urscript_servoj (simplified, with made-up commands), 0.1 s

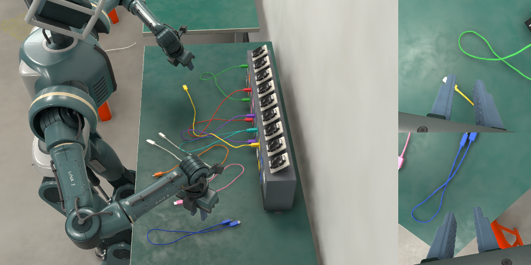R joints 38 71 -35 110 79 -95 -25, 405 -371 177, 4 6 -100, 83 -56 0, 24. L joints 52 73 -73 130 42 -90 107, 383 354 127, 32 35 -88, 74 -67 0, 24. Torso joints 445. Base. Camera 408 -1256 1427, 0 69 -72, 100 -3 -2
right: servoj([0.6611, 1.2369, -0.6151, 1.9257, 1.3787, -1.6658, -0.4298])
right: rq_move(200)
left: servoj([0.9119, 1.2742, -1.2780, 2.2752, 0.7260, -1.5696, 1.8627])
left: rq_move(199)
set_torso([0.445])
set_base([0.000, 0.000, 0.0000])

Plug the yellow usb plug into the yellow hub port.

right: servoj([0.6602, 1.2368, -0.6156, 1.9256, 1.3779, -1.6646, -0.4299])
left: servoj([0.8964, 1.2428, -1.2923, 2.2843, 0.7306, -1.6671, 2.0435])
set_base([0.000, 0.000, -0.0002])
